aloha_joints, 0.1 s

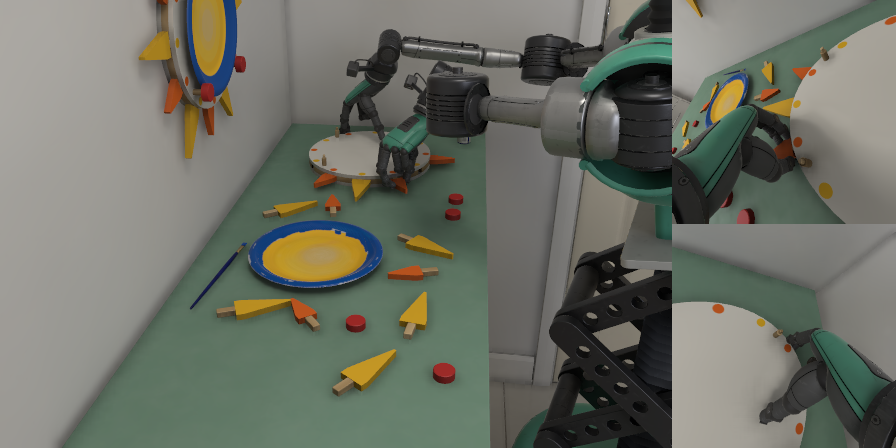R joints 80 32 -60 60 48 -77 41, 694 -264 36, -18 5 -98, 94 -30 -19, 96, tips 16 -12 123, 23 110 122, 7 106 125, -10 40 66, -21 39 60. L joints 95 -12 -98 61 60 -105 129, 532 -91 21, 0 0 -100, -55 -84 0, 23, tips 13 -29 124, 23 -66 126, 5 -67 125, -10 -43 56, -22 -42 51. Torso joints 191. Base. Camera 18 1131 603, 42 -78 -46, -89 -46 -3
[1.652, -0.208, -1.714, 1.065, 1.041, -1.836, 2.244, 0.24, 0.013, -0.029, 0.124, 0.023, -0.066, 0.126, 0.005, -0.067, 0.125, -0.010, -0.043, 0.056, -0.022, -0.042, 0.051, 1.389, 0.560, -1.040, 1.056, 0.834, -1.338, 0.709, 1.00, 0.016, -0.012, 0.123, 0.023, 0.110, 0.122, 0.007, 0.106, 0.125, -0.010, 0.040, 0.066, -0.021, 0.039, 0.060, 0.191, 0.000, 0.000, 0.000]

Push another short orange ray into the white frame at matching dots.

[1.648, -0.250, -1.715, 0.985, 1.032, -1.811, 2.212, 0.08, 0.023, -0.059, 0.112, 0.021, -0.050, 0.120, 0.005, -0.051, 0.119, -0.010, -0.043, 0.056, -0.022, -0.042, 0.051, 1.384, 0.562, -1.040, 1.071, 0.845, -1.341, 0.701, 0.94, 0.016, -0.013, 0.123, 0.025, 0.085, 0.129, 0.007, 0.106, 0.125, -0.010, 0.040, 0.065, -0.021, 0.039, 0.059, 0.191, 0.000, 0.000, 0.000]
